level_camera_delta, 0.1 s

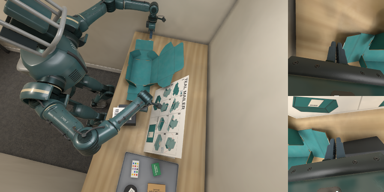R 33 793 287, 1 98 19, -10 19 -98, 4. L 90 795 875, -2 98 -18, -9 -18 -98, 4. Base. Camera 1655, 4 92 40, 100 -4 0

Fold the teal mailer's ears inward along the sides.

R500490504500494498540 L499489495498506498540 B500500500
